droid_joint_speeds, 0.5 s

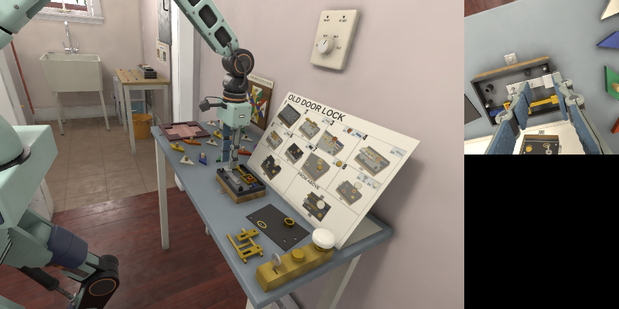R joints -21 41 -13 96 12 45 -6, 548 104 81, 1 0 -100, -15 99 0, 35. Torso joints 348. Base. Camera 308 -491 429, 34 82 -46, 94 -34 9

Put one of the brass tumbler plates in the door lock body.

[0.38, -0.09, 0.02, 0.19, -0.03, -0.10, -0.42, 0.75, 0.000, 0.000, 0.000, 0.000]
